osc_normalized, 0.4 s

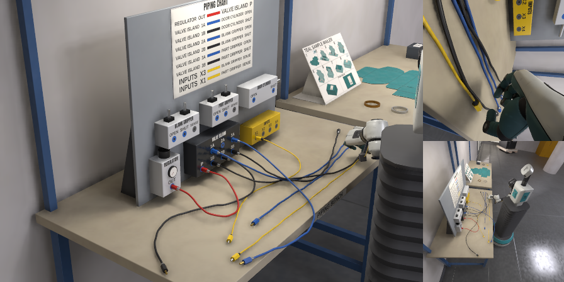R 217 -416 41, -25 -65 -72, 93 -36 1, 12, tips 17 28 106, 17 66 108, 7 44 74, -10 40 66, -22 39 59. Base. Camera 175 1663 963, 27 -88 -40, -96 -29 -1

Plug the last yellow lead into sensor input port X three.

[-0.024, -0.048, -0.089, 0.122, -0.029, 0.027, 0.82, 0.001, 0.013, 0.000, 0.001, -0.017, 0.000, -0.006, 0.000, -0.001, 0.006, 0.000, 0.000, 0.000, 0.000, 0.000, 0.000, 0.000, 0.000]
